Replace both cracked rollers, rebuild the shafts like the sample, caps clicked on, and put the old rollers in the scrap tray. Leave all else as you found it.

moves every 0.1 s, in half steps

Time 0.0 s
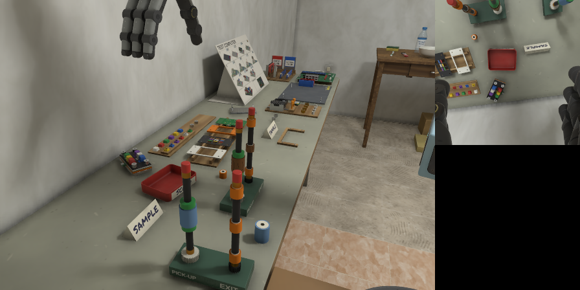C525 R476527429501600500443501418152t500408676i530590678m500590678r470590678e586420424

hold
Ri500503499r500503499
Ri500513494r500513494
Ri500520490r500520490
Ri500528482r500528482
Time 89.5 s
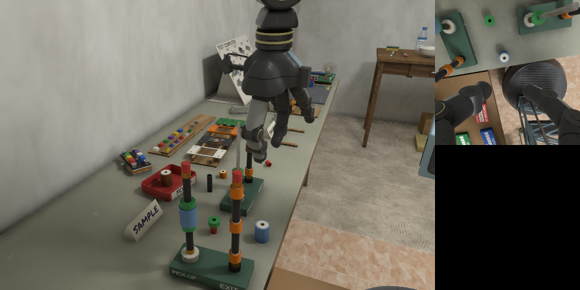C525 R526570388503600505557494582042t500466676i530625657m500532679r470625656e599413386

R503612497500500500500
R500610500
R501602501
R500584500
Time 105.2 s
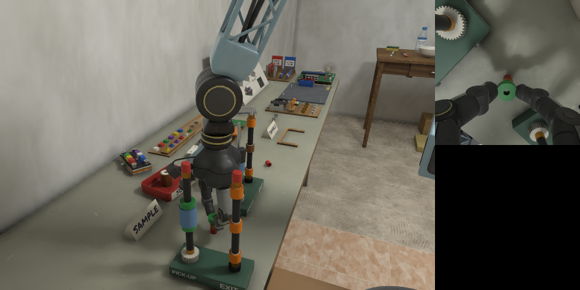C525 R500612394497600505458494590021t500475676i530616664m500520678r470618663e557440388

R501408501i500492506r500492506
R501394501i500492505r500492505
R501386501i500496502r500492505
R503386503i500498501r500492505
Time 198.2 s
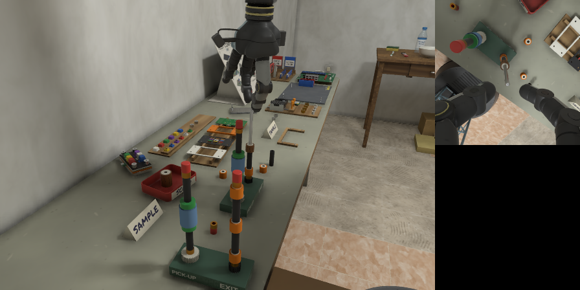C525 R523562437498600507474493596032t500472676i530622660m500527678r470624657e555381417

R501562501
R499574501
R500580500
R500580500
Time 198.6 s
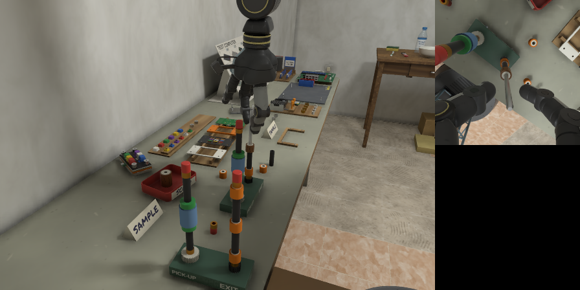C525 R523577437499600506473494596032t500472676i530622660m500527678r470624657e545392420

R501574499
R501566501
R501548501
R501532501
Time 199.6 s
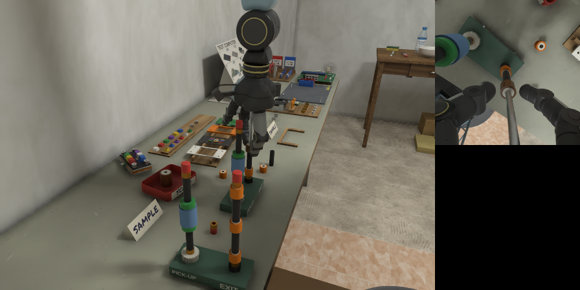C525 R523590437499600506473494596031t500472676i530622660m500526678r470624657e537406423

hold
Rt500504500m500494500
Rt500504500m500494500
Rt500504500m500494499
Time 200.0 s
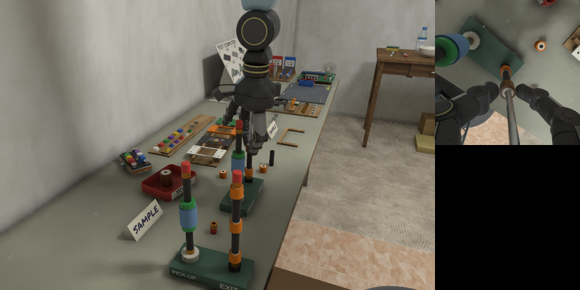C525 R523590437499600506473494596020t500477676i530621660m500520679r470624657e537406423

Rt500504500m500500499
Rt500502499m500495498
Rt500505498i500501499m500489496r500495504
Rt500508497i500497503m500483494r500493506
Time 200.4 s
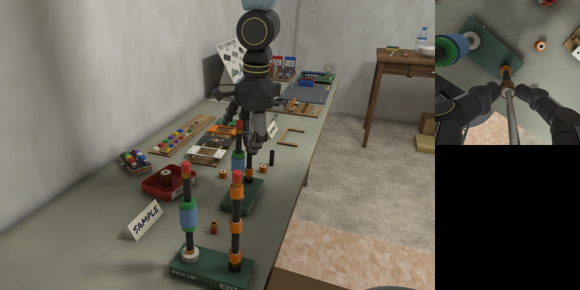C525 R523590437499600506473494596018t500479676i530621661m500519678r470623658e537406423

R500488500t500508497i500493505m500483494r500492506
R500468500t500508497i500492506r500492506
R501446499i500492506r500492506
R501430499i500492505r500492505
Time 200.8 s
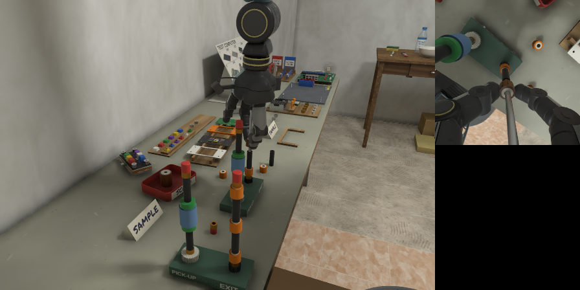C525 R523585437499600506473494596016t500479675i530612667m500518678r470614665e540401422

R501422499i500493504r500492505
R501420499i500496502r500492505
R501420499i500494503r500492505
R501422499i500493504r500492504
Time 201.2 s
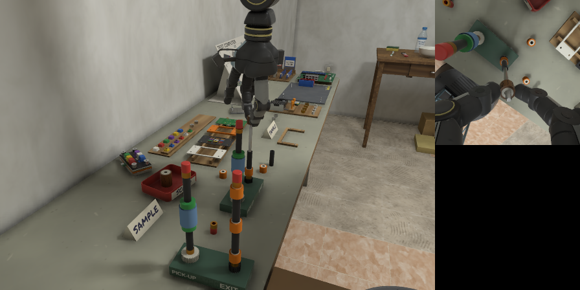C525 R523569437498600506474494596016t500479675i530605671m500518678r470604671e549387419

R496428499r500491504
R490440499i500495503r500493504
R480462500500504500500
R475488500500512500500
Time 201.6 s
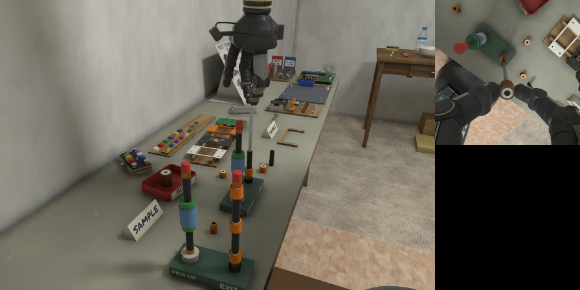C525 R521557437498600506474494596016t500479675i530598675m500518678r470596676e557378415

R463518500500522500500
R446542501500530500500
R432558501500536500500
R425564500500536500500e438572487
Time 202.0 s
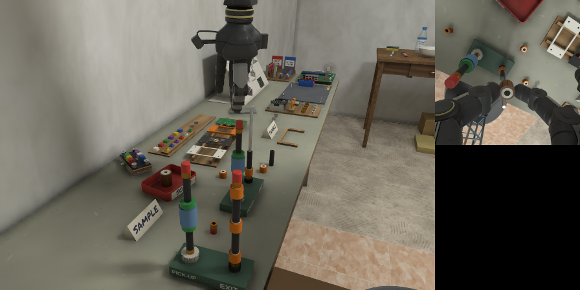C525 R511564437500600506493494600016t500479675i530597676m500518678r470595677e549386412

R425564500500536500500
R424562501500536500500
R424564501499538501500
R425564500500538503500
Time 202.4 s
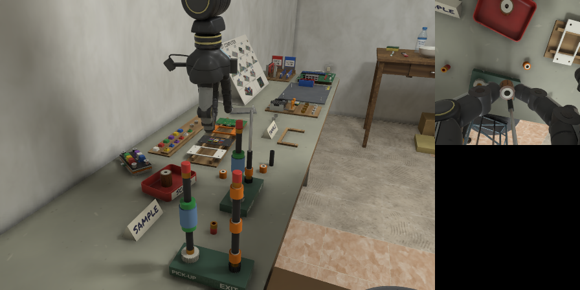C525 R496577437502600506519494598016t500479675i530597676m500518678r470595677e537402409

R426562501500536503500
R428560500501536501500
R435560501501534501500
R448560499501532501500
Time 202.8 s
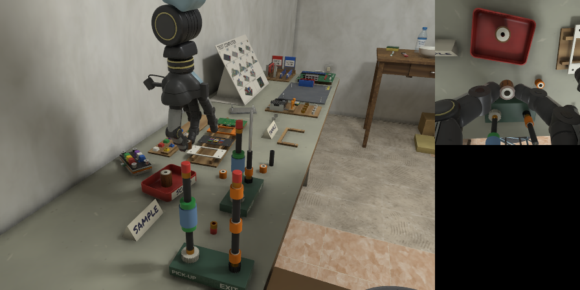C525 R481589437504600506544493590016t500479675i530597676m500518678r470595677e528419403

R460564503500526503500
R469574500
R479572502
R489556500
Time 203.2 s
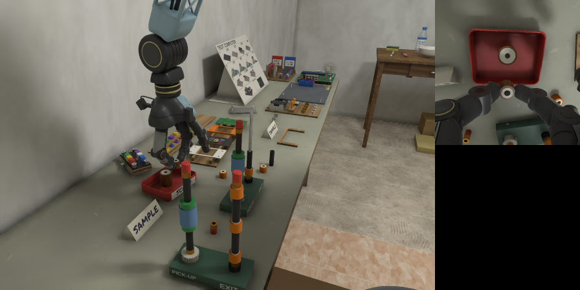C525 R474604437504600505554494584016t500479675i530597676m500518678r470595677e523435403

R497530500
R503512500
R500502500
R500500500500500500500
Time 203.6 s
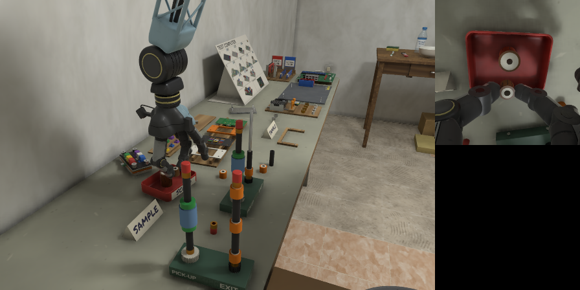C525 R474608437503600505554494584016t500479675i530597676m500518678r470595677e522438403

hold
hold
R501516501
R501534501
R501548501
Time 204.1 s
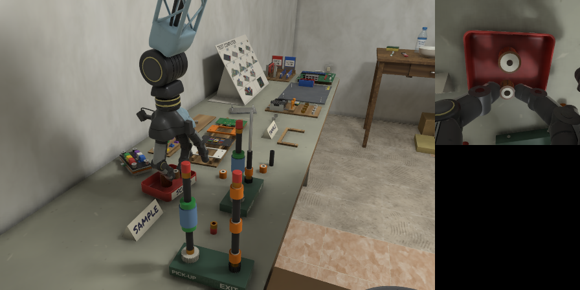C525 R474611437503600505554494584016t500479675i530597676m500518678r470595677e522441404

R499546501
R501536501
R501522501
R501510501
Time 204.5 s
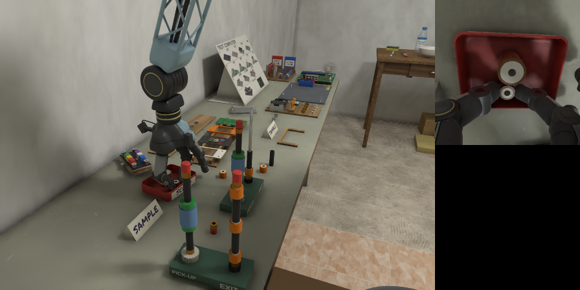C525 R474618437503600505554494584016t500479675i530597676m500518678r470595677e521448404

R500504500
hold
R500500500
hold
Rt500505499m500493498
Rt500501500m500499500
Rt500499500m500501500
hold
Rt500499500m500500499
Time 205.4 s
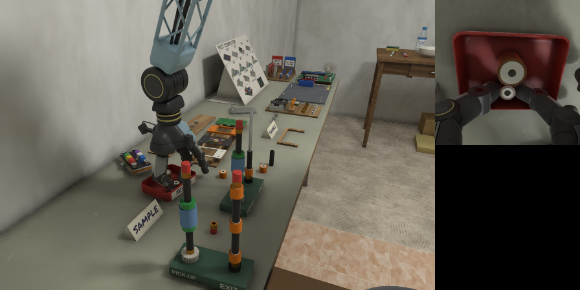C525 R474619437503600505554494584019t500478676i530597676m500520679r470595677e521448404

Rt500499500m500501500
Rt500495500i500502499m500505500r500502499
Rt500489500i500514492m500511500r500516491
Rt500485500i500516491m500511500r500522487
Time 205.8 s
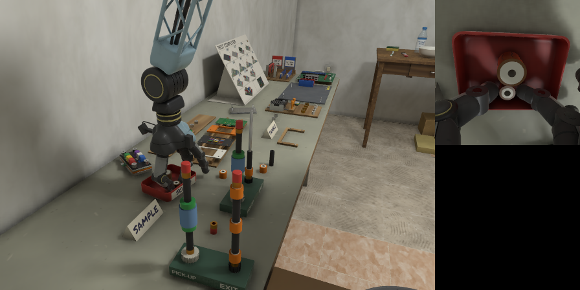C525 R474619437503600505554494584027t500474676i530601674m500524678r470598675e521448404

Rt500486500i500515490m500507500r500522486
Rt500489500i500511492r500515489
Ri500510492r500509492
Ri500510492
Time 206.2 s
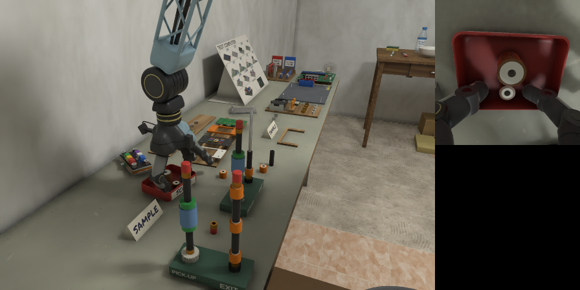C525 R474619437503600505554494584047t500461676i530618663m500531678r470621660e521448405

Rt500499500r500504497
R500498500t500501500
R500494500t500502500
R500486500t500504500
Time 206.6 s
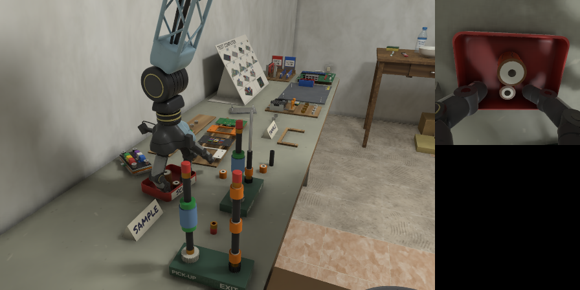C525 R474619437503600505554494584048t500460676i530624658m500531678r470625657e521448404

R501476501t500506500
R501476501t500506500
R501484501
hold
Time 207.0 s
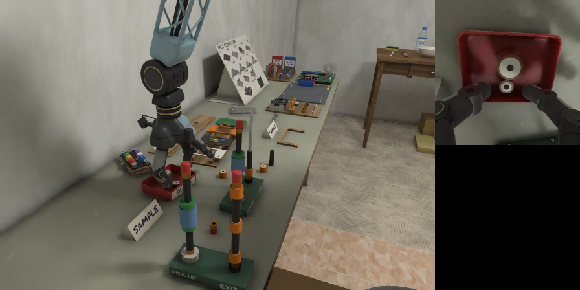C525 R474614437503600505554494584042t500466676i530624658m500531678r470625657e521444404

R500500500
hold
R500496500t500501500m500498500
R500478500t500505500m500496500
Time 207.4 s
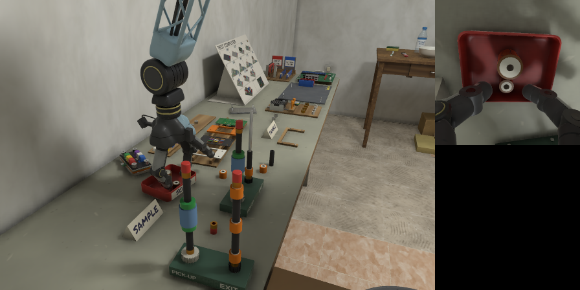C525 R474614437503600505554494584041t500467676i530624658m500531678r470625657e521444404

R503458500t500503500m500495499r500499501
R514442505t500501500m500498500r500500499
R528438514t500502500m500499500r500500499
R556458529500502500500t500503500m500495499r500499501
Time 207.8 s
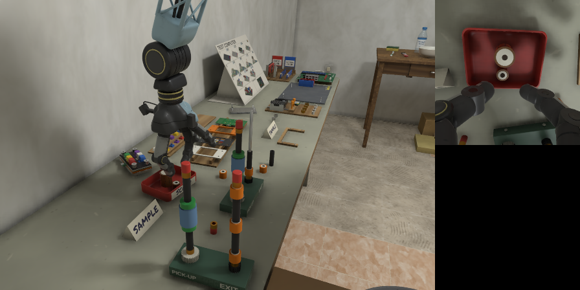C525 R477604438503600505554494584034t500470676i530624658m500527678r470624657e524434404

R581482540t500501500m500499500r500501499
R598500548499504499500t500501500
R598500548499504499500
R591504544
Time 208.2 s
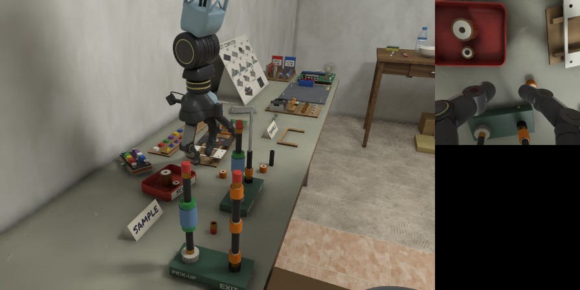C525 R494602447503600505556494583031t500471676i530624658m500526678r470624657e527426416

R577508536500502500500m500501500
R551518525
R527524512
R510518504
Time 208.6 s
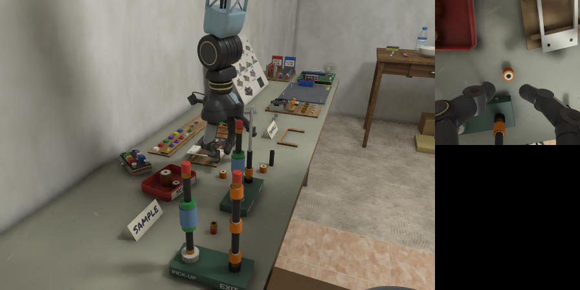C525 R506605452503600505556495583032t500471676i530624658m500526678r470625657e529425425

hold
hold
hold
hold
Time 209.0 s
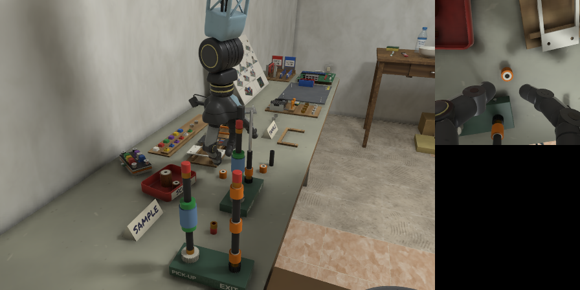C525 R506606453503600505556494582032t500471676i530624658m500526678r470625657e528426426

R499518501
R500538503
R501556501
R501558501
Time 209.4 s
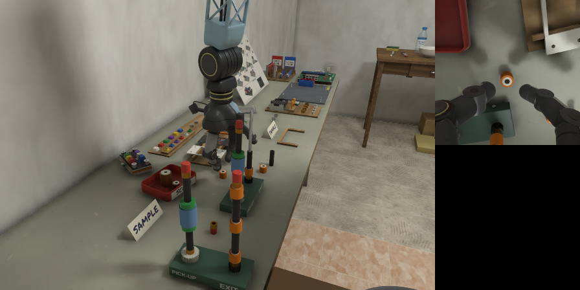C525 R506613453503600505556494582032t500471676i530624658m500526678r470625657e527432427

R500548500
R500530500
R500514500
R500504500
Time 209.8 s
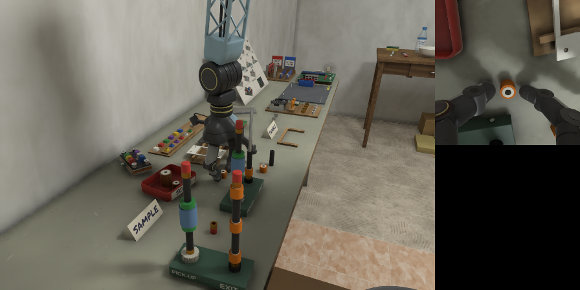C525 R506620453503600505556494582032t500471676i530624658m500526678r470625657e525438428

hold
hold
R500498500t500503500m500497500
Rt500504500m500495500
R500498500t500504500
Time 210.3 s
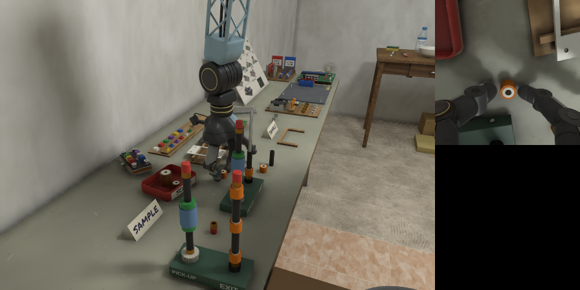C525 R506620453503600505556494582026t500474676i530624658m500523678r470625657e525438428

Rt500504500m500495500
Rt500504500m500495500
Rt500504500m500495500
Rt500504500m500495500
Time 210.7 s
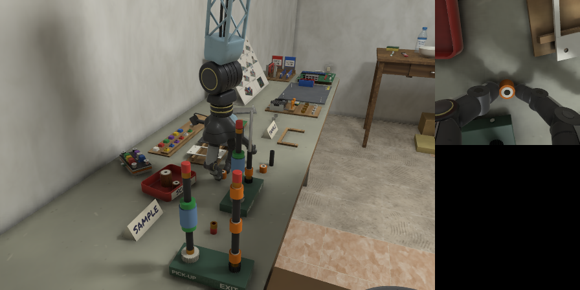C525 R506620453503600505556494582019t500477676i530624658m500519678r470625657e525438428

R500498500t500501500m500497499r500500501
R500492500t500505498i500498502m500491496r500497503
R500482500t500508497i500493506m500486494r500493506
R501458501t500509496i500491508r500493506
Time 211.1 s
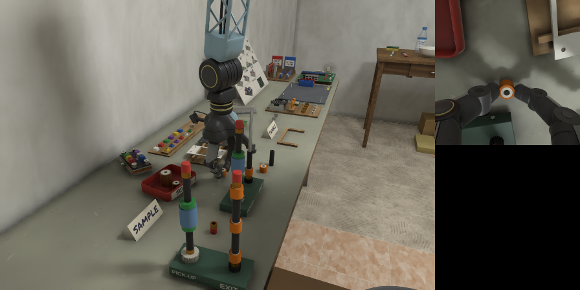C525 R506617453503600505556494582016t500478676i530620661m500517678r470621660e526437428

R503434500t500510497i500491507m500486495r500492506
R501408499i500491507r500492506
R501394499t500509497i500494504r500492506
R500388500i500497502r500492505
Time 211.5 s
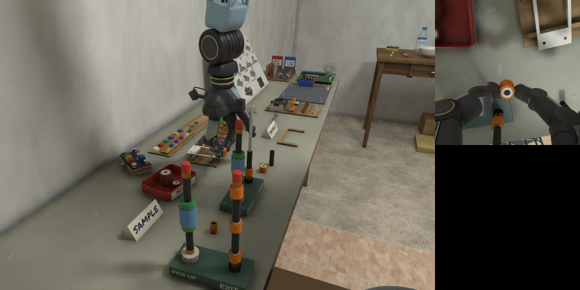C525 R506598453502600505556494582016t500479675i530609670m500518678r470612667e530421425

R503388500r500492505e536406468
R506390494500498497500i500497502r500492505e541408467
R513394490500494497500r500492505e543412467
R517410486501482499500r500492505
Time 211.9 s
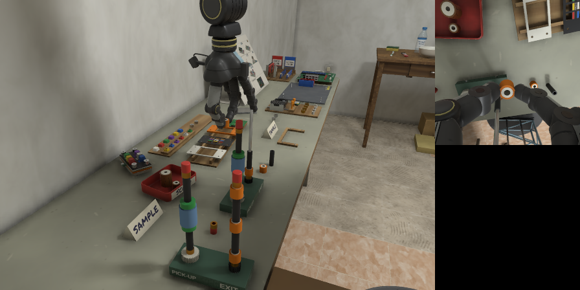C525 R508576451503600505554494584016t500479675i530607671m500518678r470602673e538402419

R520426483500468500500
R522440480500462497500
R522446480500462497500
R524452476500462500500r500500499
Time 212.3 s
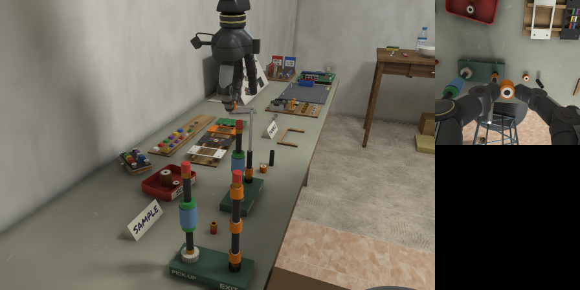C525 R512564447502600506531494595016t500479675i530606671m500518678r470598676e547390416

R525454474500460500500
R527456476500460500500
R527458476500462497500r500497501
R527460476500462497500
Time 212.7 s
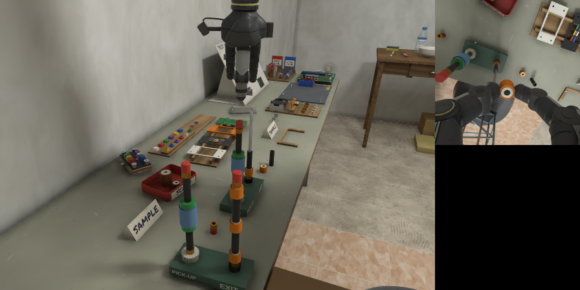C525 R517555442500600507503493600016t500479675i530606671m500518678r470596675e555380415

R527462476500462500500
R522470480500462500500
R518480484500466500500
R514492486499474499500
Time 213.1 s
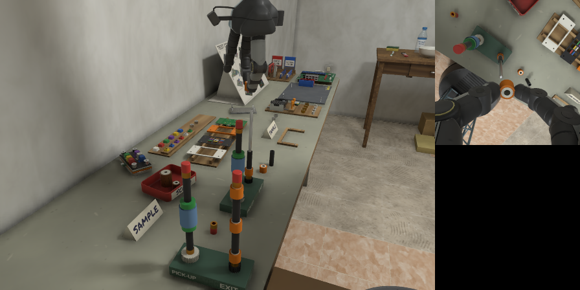C525 R521550438498600506478493597016t500479675i530606671m500518678r470595676e561374414

R513502487499484499500
R510516493
R506526494
R503522497
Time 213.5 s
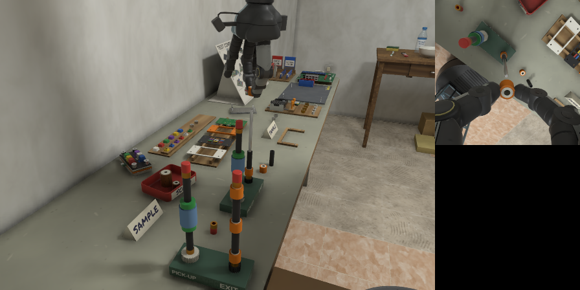C525 R523553437499600506473494596016t500479675i530606671m500518678r470595676e560375415

hold
hold
hold
hold
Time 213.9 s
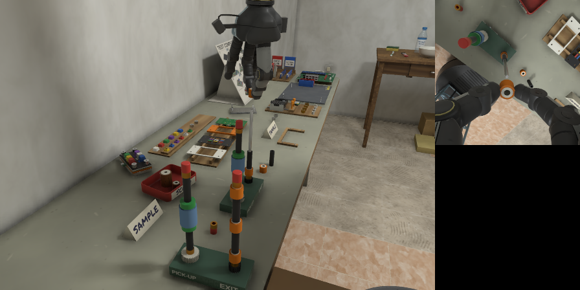C525 R523554437498600506474494596016t500479675i530606671m500518678r470595676e560375416

R499518501
R500534503499500501500
R500540503
R500532503499500501500
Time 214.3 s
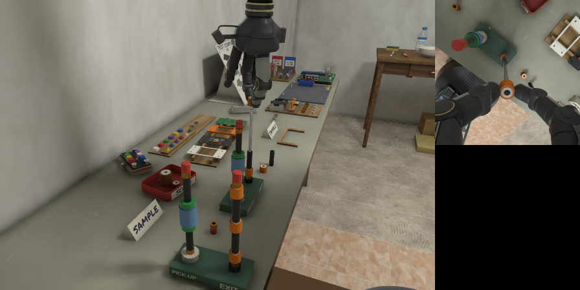C525 R523560437498600505474495596016t500479675i530606671m500518678r470595676e556379418

R501522499
R500516500
R500516500
R500522500
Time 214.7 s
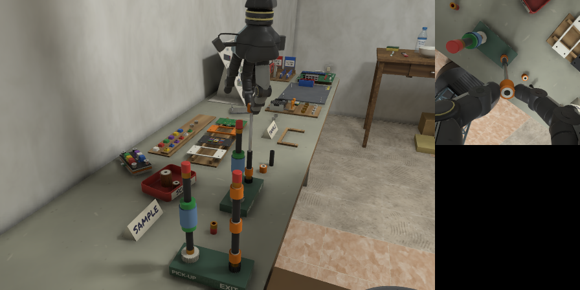C525 R523564437498600505474495596016t500479675i530606671m500518678r470595676e553382420

R500536500
R500552500
R501562499
R500562500
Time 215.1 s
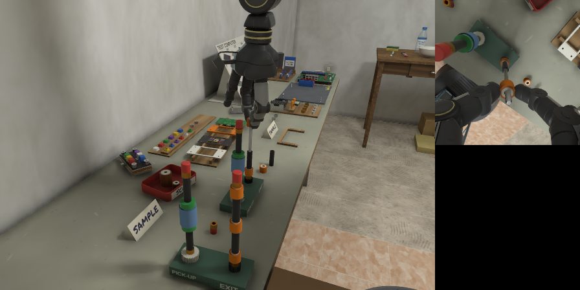C525 R523574437498600505473495596016t500479675i530606671m500518678r470595676e547390422

R500560500
R500560500
R500558500
R500552500
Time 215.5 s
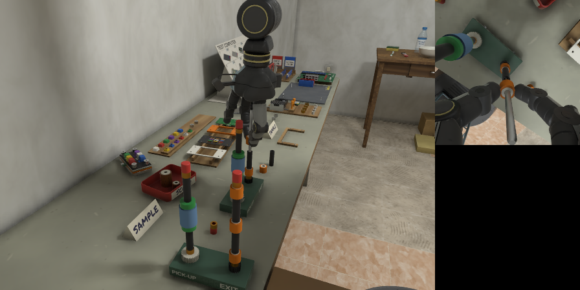C525 R523586437498600505473495596016t500479675i530606671m500518678r470595676e540401424

R501538499
R500524500
R500510500
hold
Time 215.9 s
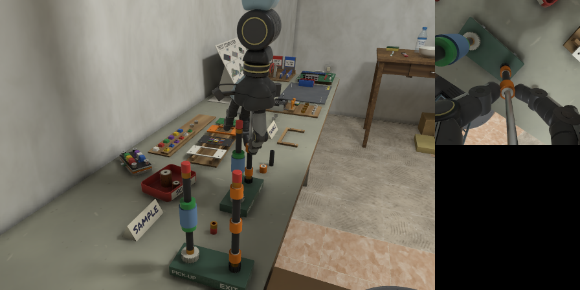C525 R523590437498600505473495596015t500479675i530606671m500518678r470595676e537406426

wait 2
Rt500504499m500493498
Rt500499500m500499500
Rm500501500
Rt500499500
Rt500499500m500501500
Rt500499500
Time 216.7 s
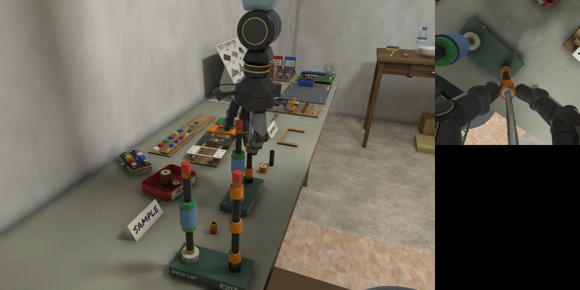C525 R523590437498600505473495596019t500477675i530606671m500520678r470595676e537406426

Rt500495500i500501499m500505500r500502499
Rt500494500i500510493m500507500r500515492
Ri500511492m500506500r500517491
Ri500511492m500503500r500516490
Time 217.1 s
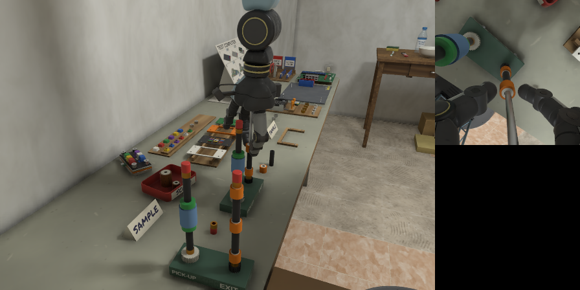C525 R523590437498600505473495596030t500473676i530613667m500526678r470606671e537406426

Ri500509493r500515489
Ri500508493r500513490
Ri500506495r500510492
hold
